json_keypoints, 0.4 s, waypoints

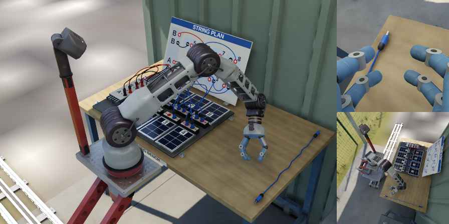R 654 -359 133, -59 -43 -68, -46 87 -16, 43, tips 18 -29 147, 18 30 147, -18 23 146, -18 -23 147. Camera -415 -1007 1267, 55 60 -58, 71 -70 -6
{"arm": {"points": [724.9, -307.3, 214.5, 668.3, -387.1, 138.2, 639.3, -331.7, 128.1], "thumb": [18.4, -29.3, 146.8], "index": [18.4, 30.0, 146.9], "middle": [-18.4, 22.9, 146.4], "ring": [-18.4, -23.1, 146.5]}}

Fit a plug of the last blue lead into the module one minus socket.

{"arm": {"points": [740.8, -414.4, 169.3, 652.8, -467.8, 100.0, 641.6, -406.0, 95.2], "thumb": [18.4, -29.2, 146.7], "index": [18.4, 29.9, 146.6], "middle": [-18.4, 23.4, 146.9]}}
